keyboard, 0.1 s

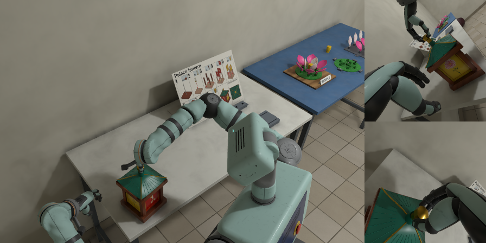R -140 937 814, 0 100 0, -29 0 96, 24, tips 13 21 104, 18 58 105, 3 57 105. L -291 992 680, 14 94 31, -39 34 -85, 40, tips 13 -13 104, 18 -65 105, 4 -65 105. Base. Camera 1167, 1 66 75, 100 -2 0

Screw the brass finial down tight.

R> s1 q11 z3 index 0 1 0 middle 0 1 0 L> x1
